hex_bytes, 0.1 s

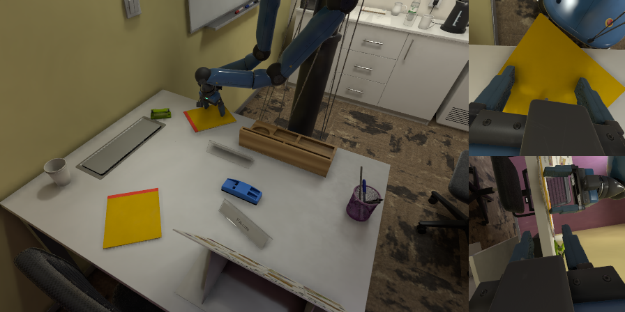R -93 827 1375, -6 0 -100, 0 -100 0, 45. L -72 807 1197, 19 95 26, 80 0 -59, 94. Base. Camera 1144, 2 68 73, 100 -3 0

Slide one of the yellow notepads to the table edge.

8008008008008008008508317DA812796809931000800800800
